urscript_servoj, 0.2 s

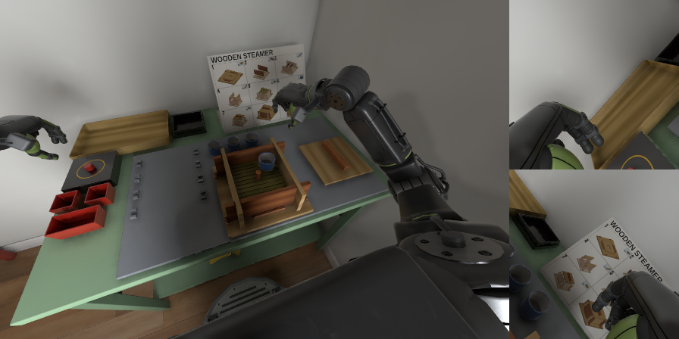R joints 39 50 -16 121 48 -79 15, 521 -274 193, 34 -3 -94, 89 34 31, 37, tips 15 11 124, 15 82 126, 6 44 75, -10 40 66, -22 39 59. L joints 47 53 -22 100 48 -71 10, 594 353 194, 32 9 -94, -93 19 -30, 32, tips 15 -23 125, 24 -71 125, 6 -70 125, -10 -40 66, -22 -39 60. Torso joints 377. Base. Head -19 51. Camera 99 -34 520, 60 -20 -78, -33 -94 0
servoj([0.6893, 0.8810, -0.2827, 2.1119, 0.8461, -1.3867, 0.2613]) # right
rq_move(156) # right
set_thumb([0.015, 0.011, 0.124]) # right
set_index([0.015, 0.082, 0.126]) # right
set_middle([0.006, 0.044, 0.075]) # right
set_ring([-0.010, 0.040, 0.066]) # right
set_little([-0.022, 0.039, 0.059]) # right
servoj([0.8258, 0.9248, -0.3786, 1.7494, 0.8460, -1.2371, 0.1708]) # left
rq_move(170) # left
set_thumb([0.015, -0.023, 0.125]) # left
set_index([0.024, -0.071, 0.125]) # left
set_middle([0.006, -0.070, 0.125]) # left
set_ring([-0.010, -0.040, 0.066]) # left
set_little([-0.022, -0.039, 0.060]) # left
set_torso([0.377])
set_base([0.000, 0.000, 0.0000])
set_head([-0.3349, 0.8822])

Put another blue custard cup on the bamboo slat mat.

servoj([0.6920, 0.8793, -0.2852, 2.1154, 0.8430, -1.3900, 0.2638]) # right
rq_move(157) # right
servoj([0.8224, 0.9280, -0.3754, 1.7493, 0.8497, -1.2342, 0.1694]) # left
rq_move(169) # left
set_middle([0.006, -0.071, 0.125]) # left
set_ring([-0.010, -0.040, 0.065]) # left
set_little([-0.021, -0.039, 0.059]) # left
set_base([-0.022, 0.042, -0.0019])
set_head([-0.3329, 0.8822])
